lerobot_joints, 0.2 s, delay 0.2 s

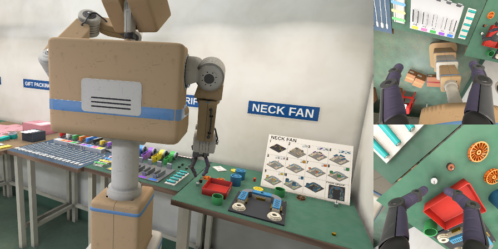R joints 20 -2 -3 74 -13 -95 70, 418 -239 67, 0 -1 -100, 59 -81 1, 30, tips 0 -23 146, 0 23 147. L joints 132 5 -112 85 -77 42 -104, 393 118 458, 0 0 -100, 0 -100 0, 126, tips 0 75 146, 0 -74 147. Torso joints 661. Base. Camera -834 -339 558, 97 14 -18, 16 -99 7
{"right_j1.pos": 20.3, "right_j2.pos": -1.7, "right_j3.pos": -3.3, "right_j4.pos": 74.2, "right_j5.pos": -13.1, "right_j6.pos": -94.6, "right_j7.pos": 70.4, "right_grip.pos": 24, "right_thumb_x.pos": 0.0, "right_thumb_y.pos": -23.3, "right_thumb_z.pos": 145.9, "right_index_x.pos": 0.0, "right_index_y.pos": 23.3, "right_index_z.pos": 146.5, "left_j1.pos": 131.6, "left_j2.pos": 5.5, "left_j3.pos": -112.1, "left_j4.pos": 85.2, "left_j5.pos": -77.0, "left_j6.pos": 42.4, "left_j7.pos": -103.6, "left_grip.pos": 100, "left_thumb_x.pos": 0.0, "left_thumb_y.pos": 74.6, "left_thumb_z.pos": 146.0, "left_index_x.pos": 0.0, "left_index_y.pos": -74.1, "left_index_z.pos": 146.5, "t1.pos": 661.3, "forward.pos": 0.0, "left.pos": 0.0, "turn_left.pos": 0.0}

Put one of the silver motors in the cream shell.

{"right_j1.pos": 20.7, "right_j2.pos": -1.7, "right_j3.pos": -4.1, "right_j4.pos": 71.7, "right_j5.pos": -12.4, "right_j6.pos": -92.0, "right_j7.pos": 71.0, "right_grip.pos": 24, "right_thumb_x.pos": 0.0, "right_thumb_y.pos": -22.7, "right_thumb_z.pos": 145.5, "right_index_x.pos": 0.0, "right_index_y.pos": 23.3, "right_index_z.pos": 146.2, "left_j1.pos": 131.6, "left_j2.pos": 5.5, "left_j3.pos": -112.0, "left_j4.pos": 85.2, "left_j5.pos": -77.0, "left_j6.pos": 42.4, "left_j7.pos": -103.5, "left_grip.pos": 100, "left_thumb_x.pos": 0.0, "left_thumb_y.pos": 74.6, "left_thumb_z.pos": 146.0, "left_index_x.pos": 0.0, "left_index_y.pos": -74.1, "left_index_z.pos": 146.5, "t1.pos": 661.3, "forward.pos": 0.1, "left.pos": 0.2, "turn_left.pos": 0.0}
